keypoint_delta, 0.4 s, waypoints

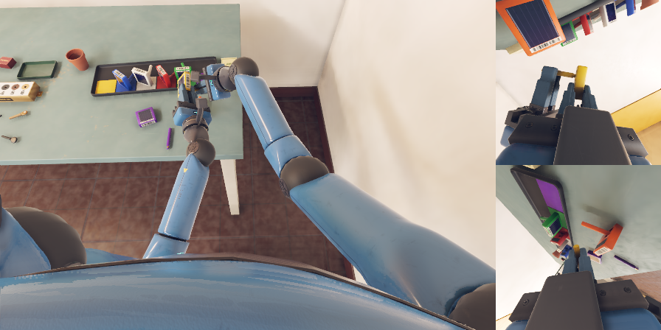R -151 629 592, -63 67 39, 19 62 -76, 9. L -181 588 546, -27 2 96, -81 -54 -22, 17. Camera 733, 0 89 45, 100 0 0

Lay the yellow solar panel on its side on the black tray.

R493497494498502492495492505 L504504504515507505502497500
